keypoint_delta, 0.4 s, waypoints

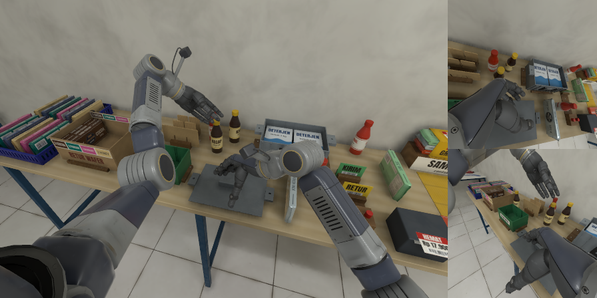R 2 453 395, -52 84 -16, -31 0 95, 96, tips 15 -12 123, 21 106 124, 4 107 126, -12 107 122, -28 104 102. L -24 361 616, 75 52 -40, -13 -48 -87, 54, tips 14 -13 126, 22 -84 127, 4 -80 126, -12 -65 117, -27 -72 109. Base. Head 20 39. Camera 636, 0 63 78, 100 0 0

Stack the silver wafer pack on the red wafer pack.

R500500500500500500500500500t500500500i500500500m500500500r500500500l500500500 L500500500495480464506520537t501525497i502478497m503473499r503526450l506533452 B500500500
